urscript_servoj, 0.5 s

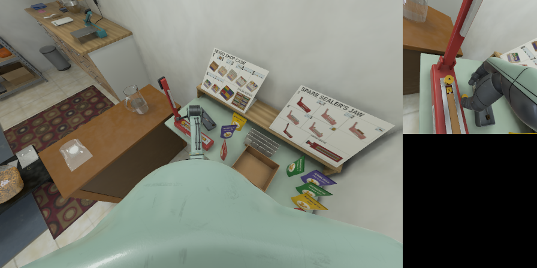R joints 3 17 92 3 -72 -5, 689 -5 861, -1 0 -100, 100 2 -1, 26, tips 20 25 149, 20 87 150, 8 52 90, -13 49 79. Torso joints 680. Camera 97 -8 1644, 51 -6 -86, -12 -99 0
servoj([0.0543, 0.2924, 1.6083, 0.0470, -1.2618, -0.0795])
rq_move(199)
set_thumb([0.020, 0.025, 0.149])
set_index([0.020, 0.087, 0.150])
set_middle([0.008, 0.052, 0.090])
set_ring([-0.013, 0.049, 0.079])
set_torso([0.680])

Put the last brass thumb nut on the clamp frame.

servoj([0.1866, 0.3776, 1.3896, 0.3611, -1.2275, -0.6094])
set_index([0.019, 0.087, 0.150])
set_middle([0.008, 0.053, 0.089])
